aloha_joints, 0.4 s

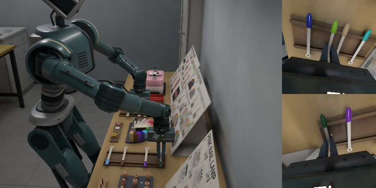R joints 80 35 -114 87 -98 61 -35, 474 -191 26, 0 0 -100, -100 0 0, 8. L joints 36 50 -65 116 52 -86 149, 349 207 27, 1 0 -100, 100 -1 1, 8. Torso joints 419. Base. Camera 486 -1242 781, -8 91 -41, 100 8 -1
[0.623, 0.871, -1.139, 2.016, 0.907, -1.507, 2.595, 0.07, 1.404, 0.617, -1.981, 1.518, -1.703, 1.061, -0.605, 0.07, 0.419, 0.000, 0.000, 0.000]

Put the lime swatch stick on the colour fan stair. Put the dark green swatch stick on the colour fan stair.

[0.721, 0.845, -1.168, 2.066, 0.969, -1.580, 2.525, 0.00, 1.487, 0.649, -2.001, 1.602, -1.668, 1.093, -0.726, 0.00, 0.419, 0.000, 0.000, 0.000]
